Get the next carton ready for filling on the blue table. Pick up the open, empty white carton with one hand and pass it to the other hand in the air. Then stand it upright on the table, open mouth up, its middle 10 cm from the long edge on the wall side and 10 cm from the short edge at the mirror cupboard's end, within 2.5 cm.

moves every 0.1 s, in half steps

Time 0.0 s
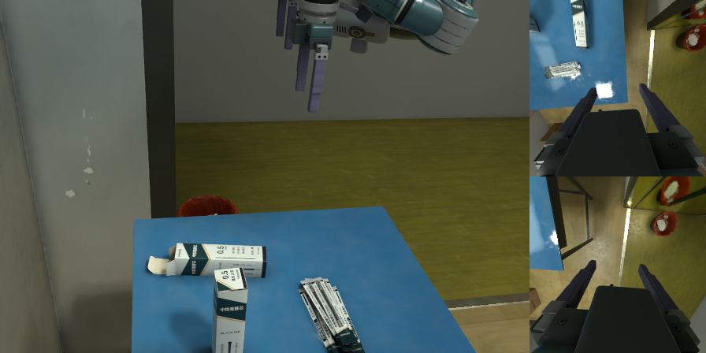C532 R523601558500600500481500598080e521559611 L530601476500600500481500598080e582560468

R500500500500500500484 L500500500500500500484
R492506494498496503500 L490506487500502503500
R481516482492490507500e499496504 L475514467499504507500
R472524471489484511500e499496504 L460522451499504512500
R469526465486480514500e499506504 L451530439496506515500
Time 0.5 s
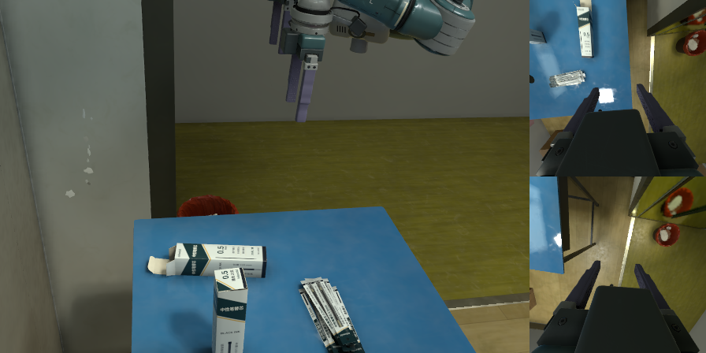C532 R518605553494600494472504596064e521558611 L524605468494600500484499599065e581560468

R471526462483476515500 L453536430498508516500
R478524463482476516500 L456538430496508518500
R484522465482476516500 L460540431496508518500
R492518468482478516500 L463542433496508518500
R499516469482478516500 L468544434496508518500
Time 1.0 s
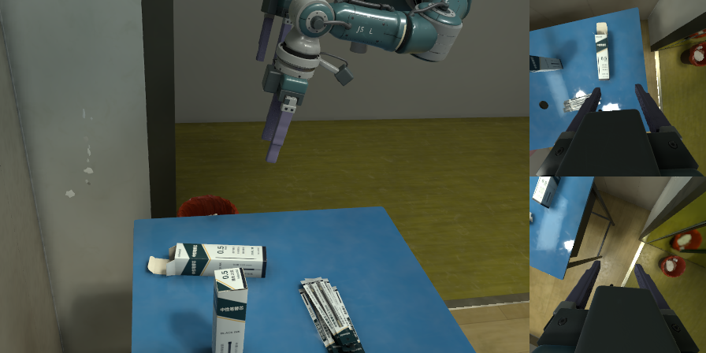C532 R514611544482595475450513586064e521563613 L513616450479598500492498600064e577564469

R507514472482478516500 L475546435496506518500
R511508476483478515500 L482544442496506518500
R515504481486482512500 L487538452496506515500
R511504489492488507500 L493526467497504510500
L497510485
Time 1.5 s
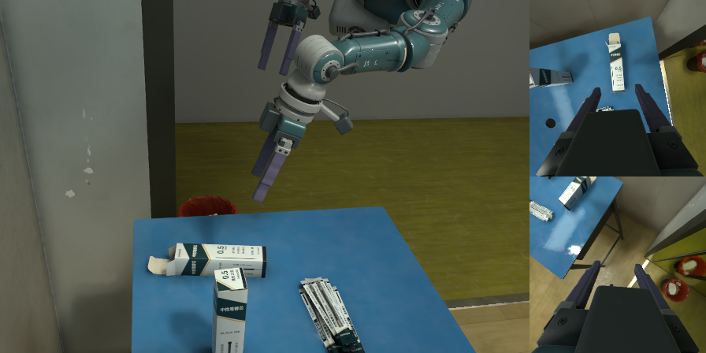C532 R516613539478589461436516575064e521567616 L509626438468595500497499600064e573568471

R501500498
hold
hold
R500504500e501512498 L500506500
R500514500499500502500e502522501 L500516500e498512499
R500528500e500532503 L500528500e499526502
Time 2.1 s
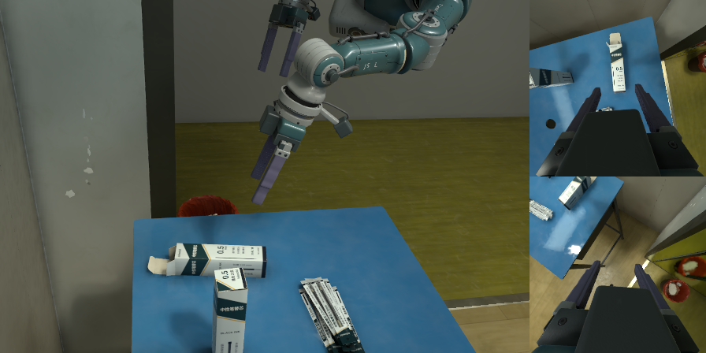C532 R516615538477589461436516575064e521570616 L509627438468595499497500600064e573569471

R500542500500500500500e502538501 L500540500e498534499
R500548500e500542500 L500546500e499540502
R500542500e500540500 L500540500e500538500
R500536500e500538500 L500538500e500538500
R500536500e500538500 L500538500e500538500
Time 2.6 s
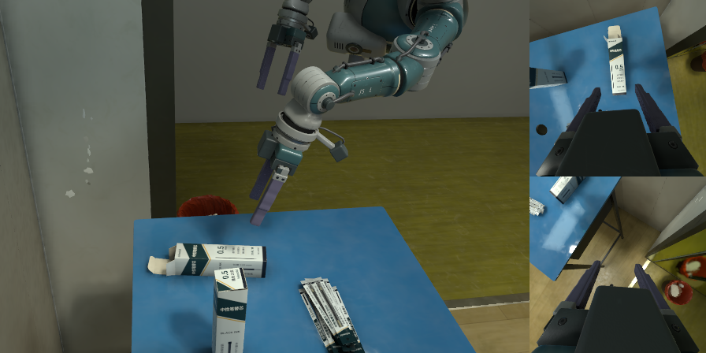C532 R516626538477589461436516575064e521580616 L509638438468595499496500600064e573579472

R500532500e500534500 L500534500e500534500
R500534500e499532502 L500534500e500534500
R500536500e499536502 L500536500e500536500
R500534500e500536500 L500534500e500536500
R500534500e500536500 L500534500e500536500
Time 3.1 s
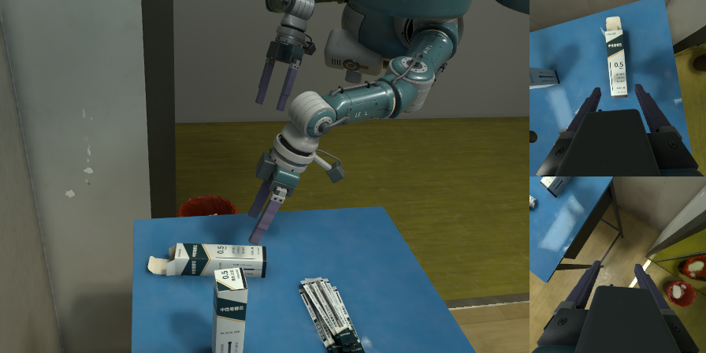C532 R517636538477589461436517575064e521590616 L509648438468595499497500600064e573589472

R500536500e500534500 L500534500e500536500
R500534500e499534502 L500534500e500534500
R500530500e500534500 L500530500e500534497
R500524500e498530499 L500522500e501530498
R500512500 L500512500
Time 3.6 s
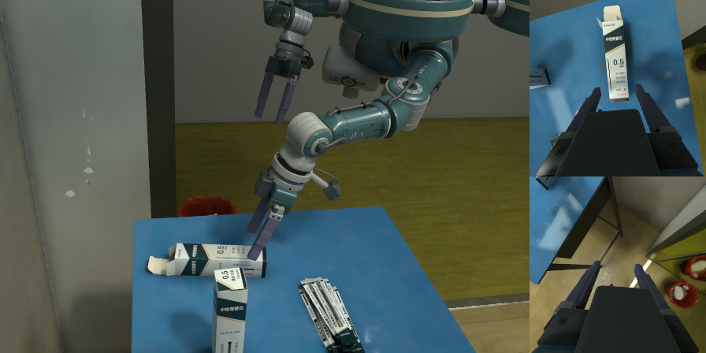C532 R516644539477589461436516575064e521599616 L509656438468595499497500600064e573599471

hold
hold
hold
hold
L499522502498500499497
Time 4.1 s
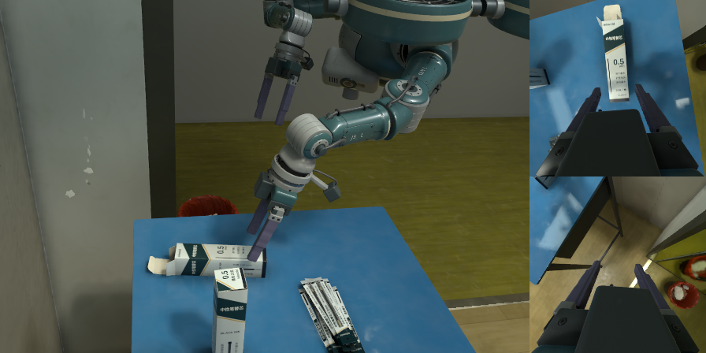C532 R516644538477589461436516575064e521600616 L509657438468595499497500600064e573599472

L496544502
L495548503
L494542501
L494534498500500500497
L496526499
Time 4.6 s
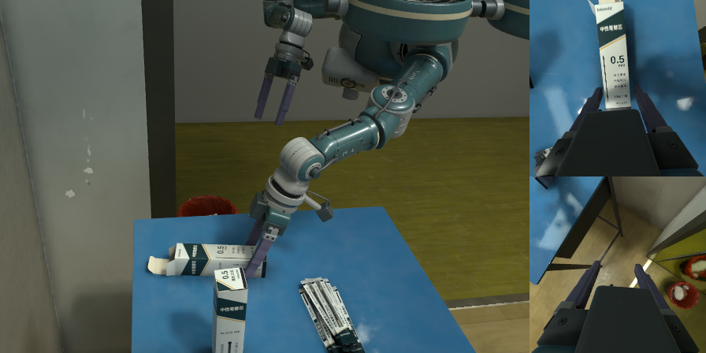C532 R516644539477589461436516575064e521600616 L508669438468595499497500600058e568603475

L497514500500500500497
hold
hold
L500500500500500500497
hold
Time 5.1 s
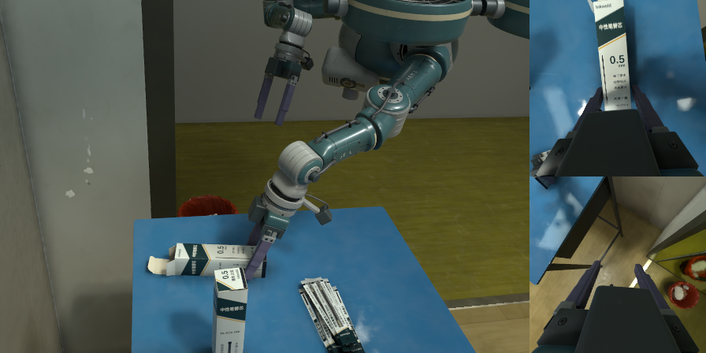C532 R516644538477589461436516575064e521600616 L508670438468595499497500600052e567604476

L500500500500500500497
hold
L500500500500500500497
hold
L500500500500500500497
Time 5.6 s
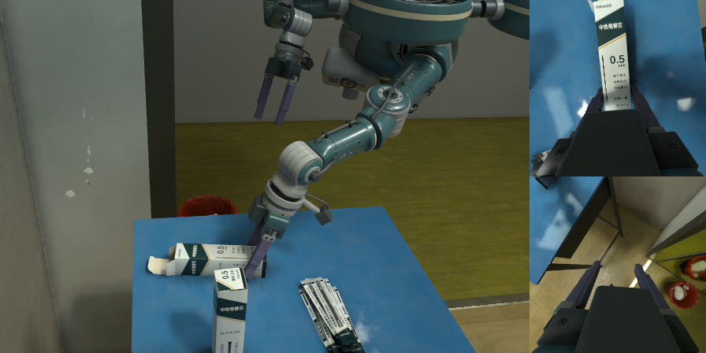C532 R516645538477589461436516575064e521600616 L508670438468595499497500600043e567604476

hold
L500500500500500500497
hold
L500500500500500500497
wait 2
R497504490498496503500 L506500499500490500500
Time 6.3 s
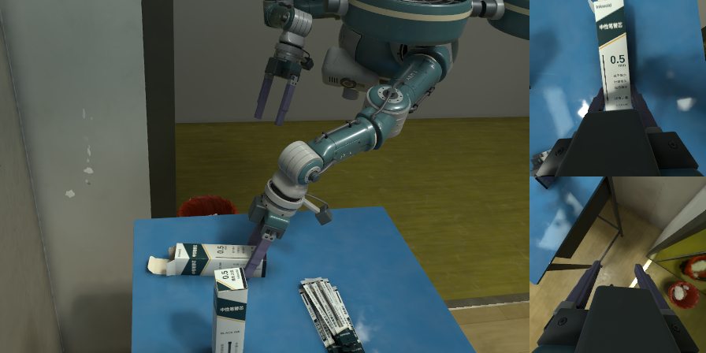C532 R516645538477589461435516575064e521600616 L508670438468595499496500600041e567604476

R496508479492490507500 L513500500500478500500
R497510472490486510500 L520500503500470500500
R493512469489484511500 L521500512500466500500
R492512468486484512500 L522500517500464500500
R492514468486482512500 L522500520500462500500
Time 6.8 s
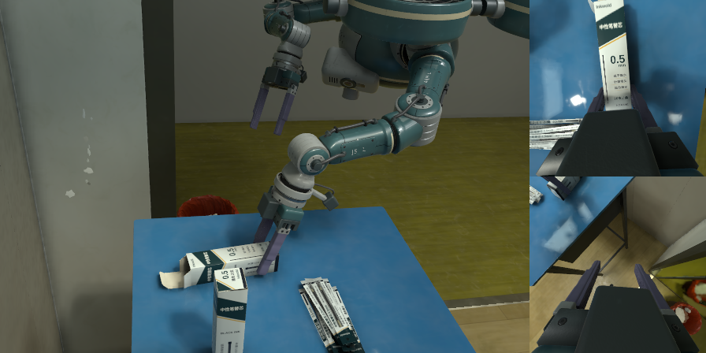C532 R515648530475582448424517563064e522604616 L513670440471595488466501594041e580604469

R493514469487482513500 L521500524502462501500
R495512471487484513500 L521500532502462501500
R495512473487484510500 L520500536503462500500
R494514475489482511500 L520502539501462498500
R494512475487482513500 L520502546500462500500
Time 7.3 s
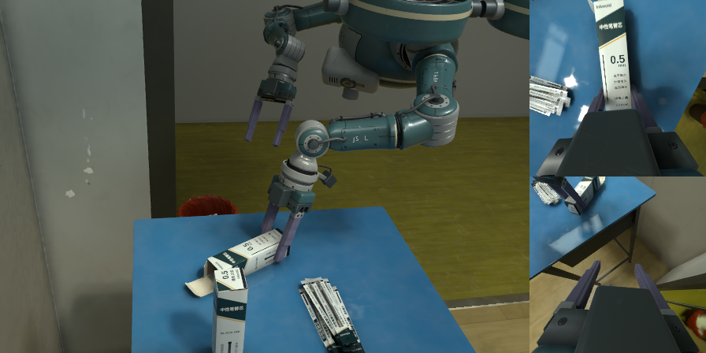C532 R513651522476573435413514547064e523609617 L519670449476595479435501576042e587602467

R494512475486484512500 L519500550500462500500
R494512478486484512500 L520500556503462500500
R496512479487482513500 L519500560502462501500
R496512482489482511500 L518500565500462500500
R495512483487484510500 L518502570501462498500e475506506
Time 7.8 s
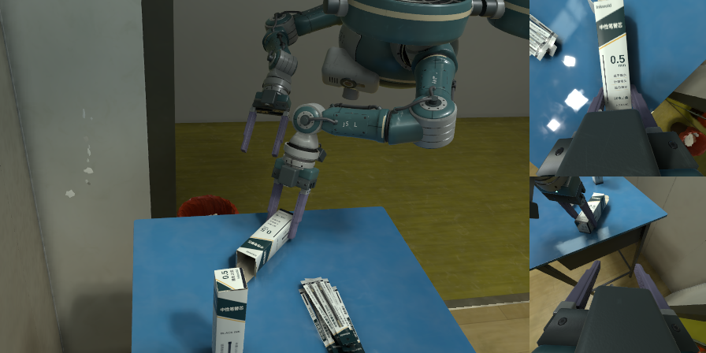C532 R512655517481562424405509531064e524613618 L524670466485595472413501549041e587603468

R495512483486484512500 L516500574502462501500
R497514485487484513500 L516500576502462501500
R499512489489484511500 L515502575501466498500
R499508492491486508500 L509502566501470498500
R497506495492490507500 L508500552500476500500
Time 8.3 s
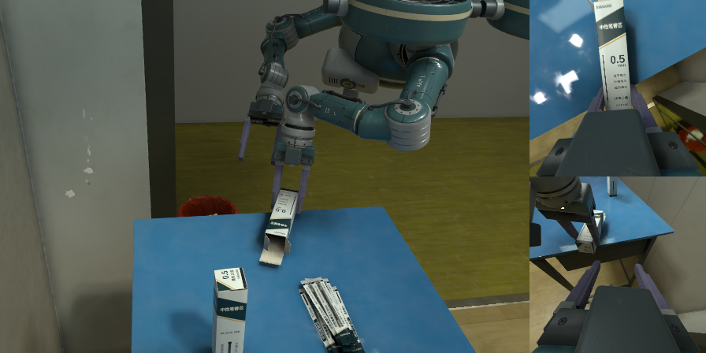C532 R511658513487551415401502517064e525615618 L528670485494595468402500520041e578608471

R497504495493494505500 L508500542500484500500
L504500524501492498500
hold
R501500498
hold
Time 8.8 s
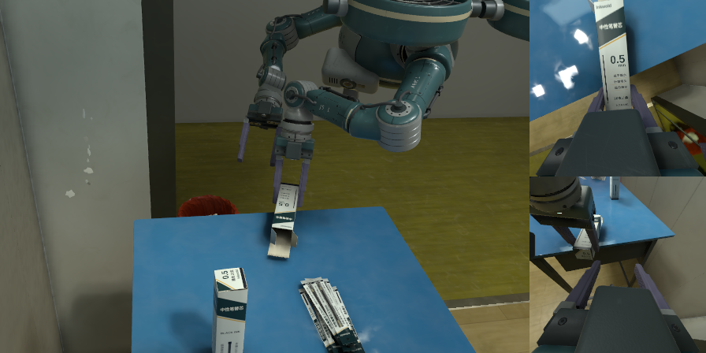C532 R511658513487549414401500515064e525616618 L529670489496595468401501514041e574609473

L500500500502500501523
hold
L500502500500500500500
hold
L500500500
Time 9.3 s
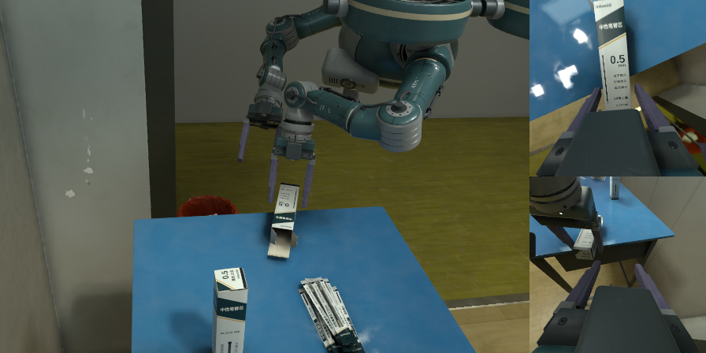C532 R511658513487549414401500515064e525616618 L529670489496595469401500514064e574609473

hold
L500496500
L500476500
R501500498 L497452500
R513498487 L488434493506500502500
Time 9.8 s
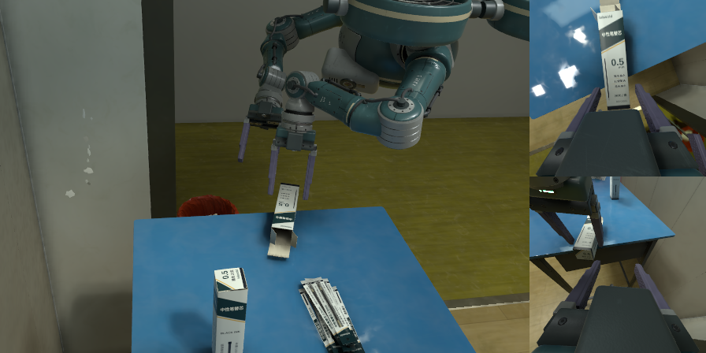C532 R511658512487549414401500515064e525616618 L528663489495595469401500515064e574608473

R524498473 L478430483515502504500
R539496457500498500500 L468442470522504504500
R548492446 L460460464528504507500
R553492442 L458476462531504509500
R553494442502500501500 L460482464528506509500
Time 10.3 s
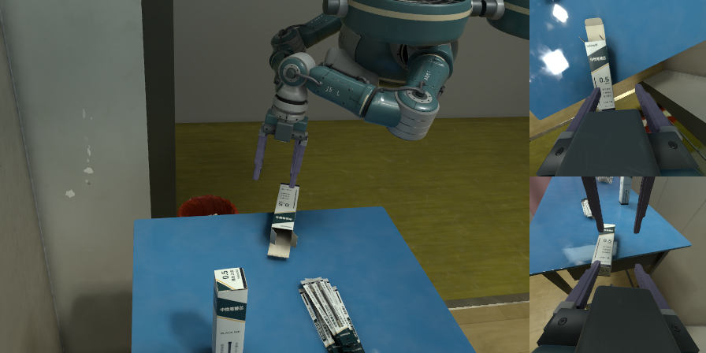C532 R523657499488549414401500514064e529621608 L519650481489599493402490517064e578601470

R547494450e522504449 L470482474522506507500
R538494458 L478478486516504505500
R521496476 L488486493509502505500
L496496499503500502500
hold
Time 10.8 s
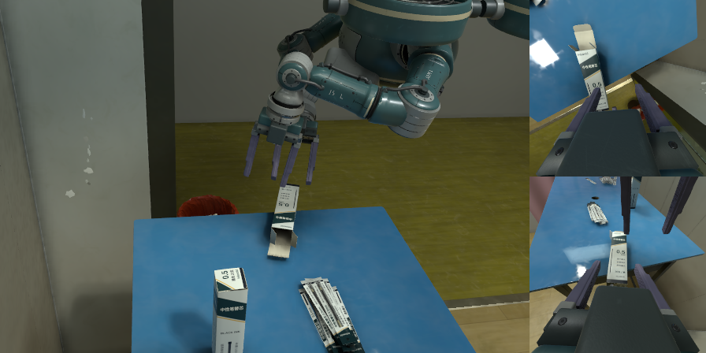C532 R530655492488550414401500514064e534621599 L515647478485599504403485518064e577600470

hold
R498522493500500500497 L501500498
R496544489
R497548488498500499500
R496540489
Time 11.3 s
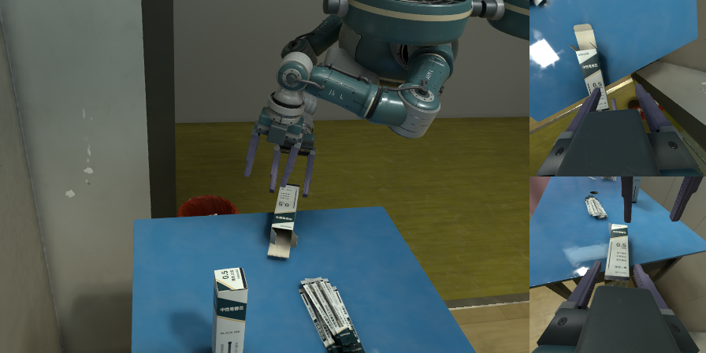C532 R529664490488549414401500514061e536624596 L515647478485599504403485518064e577600470

R497534490500500500497
R499526492
R501514496500502500497
hold
hold
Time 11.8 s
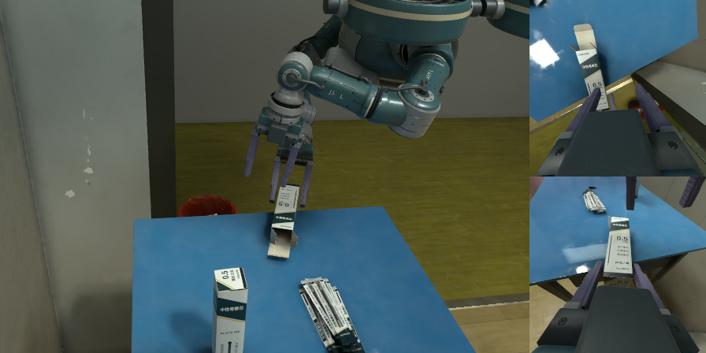C532 R529668488487549414401500515055e540626594 L515647478485599504403485518064e577600470

R498500499500500500497
hold
R500498500500500500497
hold
R499500502500500500497
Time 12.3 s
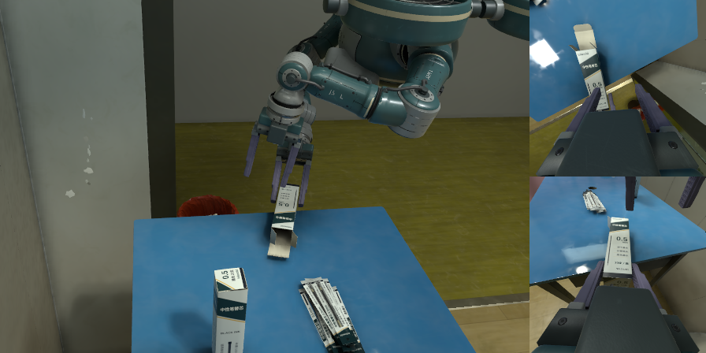C532 R529668488487549414401500515046e540625594 L515647478485599504403485518064e577600470

hold
R500500500500500500497
hold
R501500498500500500497
hold
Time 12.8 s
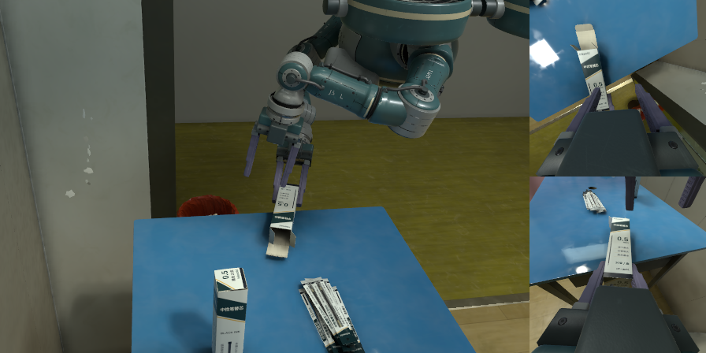C532 R529668488487549414401500515042e540625594 L515647478485599504403485518064e577600470

R500500500500500500497
hold
hold
R494474501500498503500 L499490494509502502500
R486448499499498507500 L500478487519504505500
R466436498496500518500 L498468480526504505500
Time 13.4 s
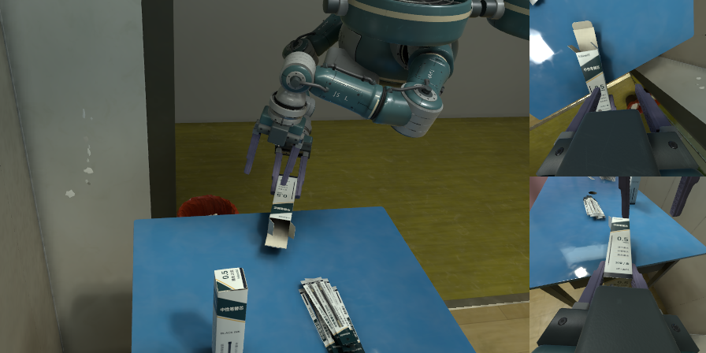C532 R526661488486548414401496514041e537623595 L515644476484598514403481518064e578599469

R453436499493500528500 L499462479531506506500
R446440498492498532500 L500460477534506509500
R445446495492498532500 L500460477534506509500
R461454492492500527500 L499466479528504507500
R481464492494500518500 L500474484522504504500
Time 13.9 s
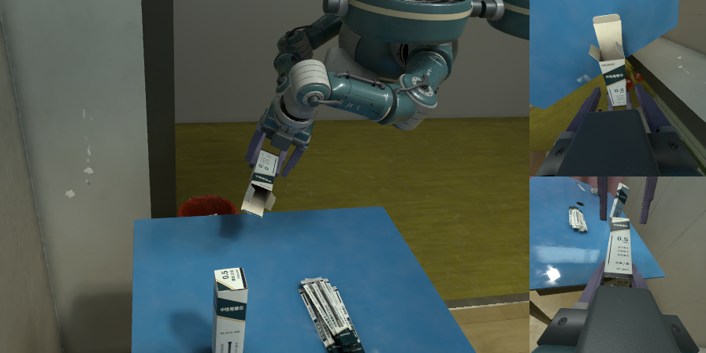C532 R514646487475538411405471514041e533618596 L514634470479588542406470515064e575596470

R494478495497500510500 L501486493513502503500
hold
hold
L501500498
L500504500500500500497
L494524508
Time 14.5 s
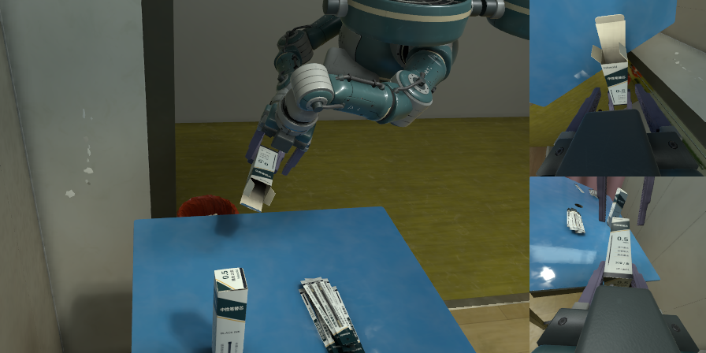C532 R513645487474536410406468514041e533618596 L515633470478586546406468515064e573595471

L486546517503500500500
L486552522
L487546523
L491536521500500500497
L493528515
